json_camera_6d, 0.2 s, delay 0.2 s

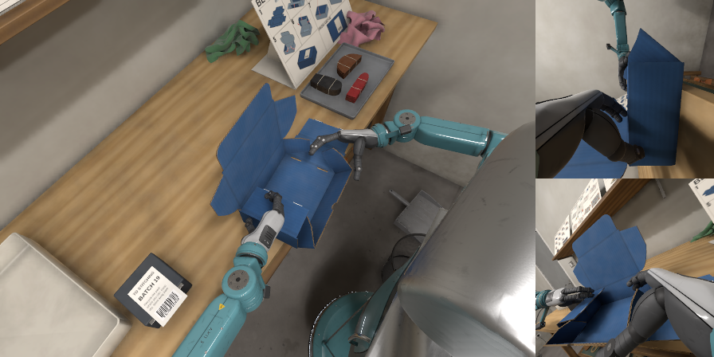R 173 -37 820, -55 83 -13, -83 -52 22, 96, tips 15 -21 118, 21 111 120, 4 114 119. L -19 80 766, -28 -32 90, -70 72 4, 61, tips 16 -10 125, 20 -88 126, 4 -85 125. Base. Camera 1628, -8 -49 -87
{"right": {"position": [0.173, -0.037, 0.820], "rotation": [-0.118, -0.226, -0.967, -0.828, -0.515, 0.222], "gripper": 0.096, "thumb": [0.015, -0.021, 0.118], "index": [0.021, 0.111, 0.120], "middle": [0.004, 0.114, 0.119]}, "left": {"position": [-0.019, 0.080, 0.766], "rotation": [0.660, 0.618, 0.428, -0.696, 0.717, 0.038], "gripper": 0.061, "thumb": [0.016, -0.010, 0.125], "index": [0.020, -0.088, 0.126], "middle": [0.004, -0.085, 0.125]}, "base": [0.000, 0.000, 0.000]}

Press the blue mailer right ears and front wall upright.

{"right": {"position": [0.172, -0.041, 0.812], "rotation": [-0.118, -0.226, -0.967, -0.828, -0.515, 0.222], "gripper": 0.096, "thumb": [0.016, -0.022, 0.117], "index": [0.021, 0.116, 0.118], "middle": [0.004, 0.116, 0.119]}, "left": {"position": [-0.019, 0.080, 0.767], "rotation": [0.659, 0.619, 0.428, -0.697, 0.716, 0.037], "gripper": 0.060, "thumb": [0.016, -0.010, 0.124], "index": [0.021, -0.086, 0.126], "middle": [0.004, -0.085, 0.125]}, "base": [0.000, 0.000, 0.000]}
